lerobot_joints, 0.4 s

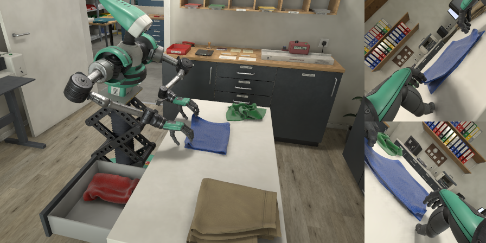R joints 77 94 -102 127 -18 -24 92, 477 -318 815, 45 0 -89, 86 27 43, 55, tips 15 12 125, 21 82 126, 4 82 125, -12 82 122, -28 85 109. L joints 75 24 -107 121 -13 -90 92, 446 -43 813, 54 0 -84, -81 26 -53, 61, tips 15 -12 124, 21 -87 125, 4 -88 125, -12 -82 122, -28 -84 109. Torso joints 207. Base. Camera 740 -1414 1520, -22 86 -47, 97 26 2
{"right_j1.pos": 76.9, "right_j2.pos": 94.1, "right_j3.pos": -102.3, "right_j4.pos": 126.9, "right_j5.pos": -18.3, "right_j6.pos": -24.4, "right_j7.pos": 92.0, "right_grip.pos": 57, "right_thumb_x.pos": 14.9, "right_thumb_y.pos": 12.0, "right_thumb_z.pos": 124.6, "right_index_x.pos": 21.2, "right_index_y.pos": 81.9, "right_index_z.pos": 125.7, "right_middle_x.pos": 4.0, "right_middle_y.pos": 81.7, "right_middle_z.pos": 125.2, "right_ring_x.pos": -12.2, "right_ring_y.pos": 82.3, "right_ring_z.pos": 121.7, "right_little_x.pos": -27.8, "right_little_y.pos": 84.7, "right_little_z.pos": 109.4, "left_j1.pos": 75.0, "left_j2.pos": 24.5, "left_j3.pos": -107.0, "left_j4.pos": 121.0, "left_j5.pos": -12.9, "left_j6.pos": -89.6, "left_j7.pos": 92.1, "left_grip.pos": 63, "left_thumb_x.pos": 14.9, "left_thumb_y.pos": -11.9, "left_thumb_z.pos": 124.2, "left_index_x.pos": 20.8, "left_index_y.pos": -87.2, "left_index_z.pos": 124.5, "left_middle_x.pos": 4.3, "left_middle_y.pos": -88.0, "left_middle_z.pos": 124.6, "left_ring_x.pos": -12.3, "left_ring_y.pos": -81.8, "left_ring_z.pos": 121.9, "left_little_x.pos": -27.8, "left_little_y.pos": -84.3, "left_little_z.pos": 109.1, "t1.pos": 206.9, "forward.pos": 0.0, "left.pos": 0.0, "turn_left.pos": 0.0}

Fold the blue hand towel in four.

{"right_j1.pos": 75.7, "right_j2.pos": 96.7, "right_j3.pos": -99.0, "right_j4.pos": 128.8, "right_j5.pos": -7.1, "right_j6.pos": -22.1, "right_j7.pos": 81.8, "right_grip.pos": 58, "right_thumb_x.pos": 15.0, "right_thumb_y.pos": 11.6, "right_thumb_z.pos": 124.6, "right_index_x.pos": 21.2, "right_index_y.pos": 82.1, "right_index_z.pos": 125.8, "right_middle_x.pos": 4.0, "right_middle_y.pos": 82.0, "right_middle_z.pos": 125.2, "right_ring_x.pos": -12.2, "right_ring_y.pos": 81.8, "right_ring_z.pos": 121.7, "right_little_x.pos": -27.7, "right_little_y.pos": 84.3, "right_little_z.pos": 109.5, "left_j1.pos": 75.2, "left_j2.pos": 25.6, "left_j3.pos": -105.9, "left_j4.pos": 124.0, "left_j5.pos": -10.8, "left_j6.pos": -90.6, "left_j7.pos": 90.7, "left_grip.pos": 58, "left_thumb_x.pos": 14.9, "left_thumb_y.pos": -11.5, "left_thumb_z.pos": 124.4, "left_index_x.pos": 20.8, "left_index_y.pos": -82.3, "left_index_z.pos": 125.4, "left_middle_x.pos": 4.1, "left_middle_y.pos": -82.0, "left_middle_z.pos": 125.1, "left_ring_x.pos": -12.3, "left_ring_y.pos": -82.0, "left_ring_z.pos": 121.9, "left_little_x.pos": -27.7, "left_little_y.pos": -84.8, "left_little_z.pos": 109.1, "t1.pos": 206.9, "forward.pos": 0.0, "left.pos": -0.2, "turn_left.pos": 0.0}
